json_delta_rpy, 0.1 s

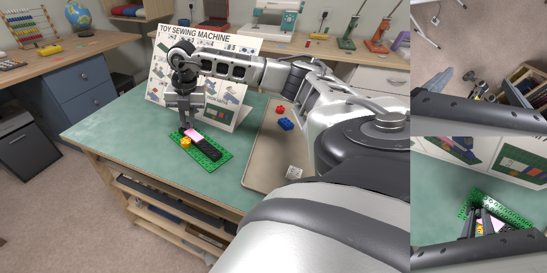R 452 -359 49, 0 0 -100, -77 -64 0, 14. L 300 471 123, 0 0 -100, 72 -69 0, 110. Base. Head -47 42. Camera 97 -61 407, 51 -54 -67, -73 -68 0

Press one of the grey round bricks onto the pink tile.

{"right": {"position": {"x": 0.2, "y": 0.2, "z": -0.6}, "grip": 0.00}}
